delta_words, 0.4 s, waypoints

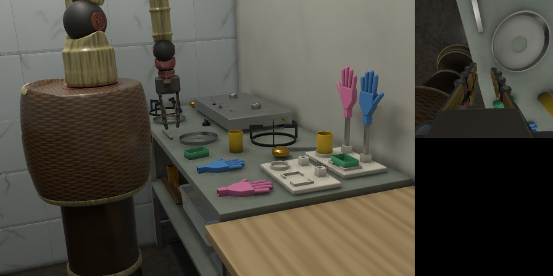R -160 408 1686, 3 100 0, 99 -3 14, 30. Base. Camera 1322, -1 27 96, 100 5 0

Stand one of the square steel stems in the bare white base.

R left 25 down 35 away 115 tipaway 6 ccw 10 tipleft 3 B500500500
